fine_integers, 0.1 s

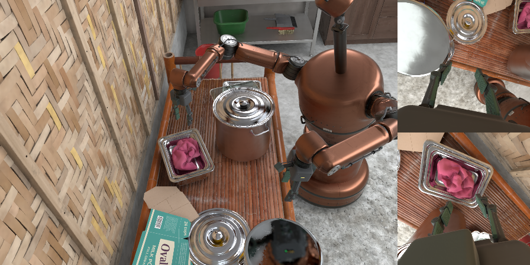R 770 -480 296, 3 -2 -100, 20 -98 3, 70. L 814 219 421, 5 -18 -98, -67 -73 10, 70. Camera 1479 614 1468, -42 -57 -70, -75 65 -8
77045,-47972,29644,30981,3190,437,6977,81369,21880,42114,27852,-10721,1649,6983

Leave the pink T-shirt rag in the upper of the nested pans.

75883,-48726,32009,30995,3191,279,6976,81404,21890,42066,27859,-10721,1647,6982
